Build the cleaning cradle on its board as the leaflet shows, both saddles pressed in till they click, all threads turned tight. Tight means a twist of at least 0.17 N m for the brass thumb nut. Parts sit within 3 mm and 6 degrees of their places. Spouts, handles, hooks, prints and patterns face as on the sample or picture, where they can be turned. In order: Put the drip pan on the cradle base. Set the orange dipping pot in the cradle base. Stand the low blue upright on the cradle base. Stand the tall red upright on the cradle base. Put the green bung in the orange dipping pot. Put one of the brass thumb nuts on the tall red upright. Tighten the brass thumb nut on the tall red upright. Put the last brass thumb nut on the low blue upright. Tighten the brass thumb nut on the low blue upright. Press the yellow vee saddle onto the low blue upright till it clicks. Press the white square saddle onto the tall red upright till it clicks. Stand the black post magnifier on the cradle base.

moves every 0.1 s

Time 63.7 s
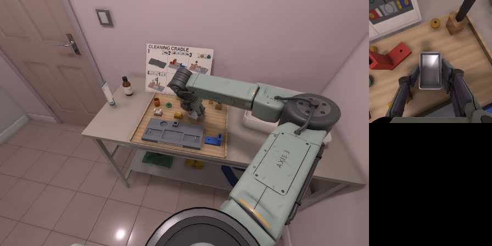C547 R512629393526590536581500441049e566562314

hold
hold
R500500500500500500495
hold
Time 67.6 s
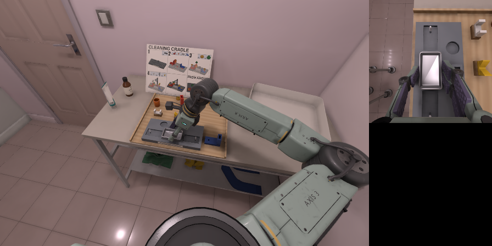C547 R488626359457590509520500598049e582579294

R500500500500501500512
hold
R500500500500500500500
hold
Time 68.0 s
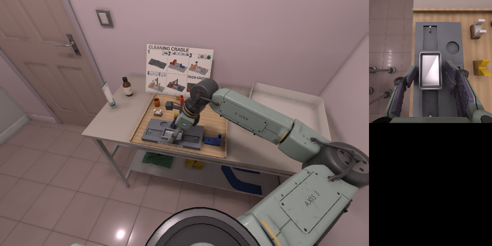C547 R488626359457590509521500598061e582579294

hold
R501497499
R502492499
R503488499
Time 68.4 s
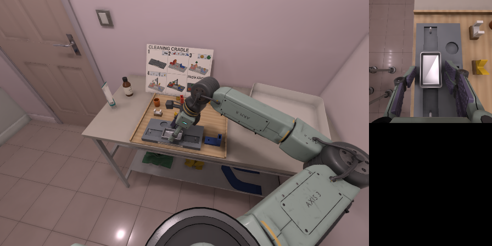C547 R488624358457590509521500598061e583579294

R502487501
R497487511501504501500
R492488522502508501500
R489491528503512501500
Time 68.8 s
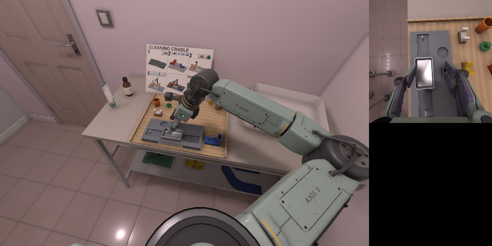C547 R487619363457589513526499597061e581576296

R487493532504516502493
R485496533504517503500
R485497534505517504500
R485499533505517505500
